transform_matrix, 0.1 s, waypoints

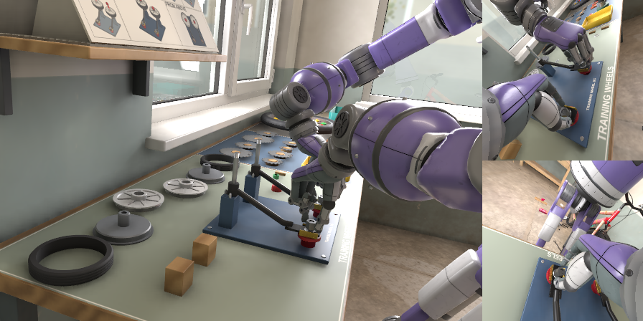R 295 -75 57, 0 0 -100, -96 26 0, 15, tips 15 26 124, 15 68 125, 6 43 74, -10 40 66. L 296 73 58, -1 0 -100, -69 72 1, 15, tips 15 -26 124, 15 -68 126, 6 -43 74, -10 -40 66. Base. Camera 231 756 349, 29 -92 -27, -94 -33 10
right matrix: -0.265 -0.964 -0.001 0.295 -0.964 0.265 0.000 -0.075 0.000 0.001 -1.000 0.057; gripper: 0.015; thumb: 0.015 0.026 0.124; index: 0.015 0.068 0.125; middle: 0.006 0.043 0.074; ring: -0.010 0.040 0.066
left matrix: -0.723 -0.691 -0.010 0.296 -0.691 0.723 -0.002 0.073 0.008 0.006 -1.000 0.058; gripper: 0.015; thumb: 0.015 -0.026 0.124; index: 0.015 -0.068 0.126; middle: 0.006 -0.043 0.074; ring: -0.010 -0.040 0.066
base: 0.000 0.000 0.000

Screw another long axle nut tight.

right matrix: 0.164 -0.986 0.002 0.295 -0.986 -0.164 -0.004 -0.075 0.004 -0.001 -1.000 0.057; gripper: 0.016; thumb: 0.015 0.025 0.124; ring: -0.010 0.040 0.065
left matrix: -0.363 -0.932 -0.003 0.295 -0.932 0.363 0.002 0.073 -0.001 0.003 -1.000 0.058; gripper: 0.016; thumb: 0.016 -0.025 0.124; index: 0.014 -0.068 0.125; middle: 0.006 -0.044 0.074
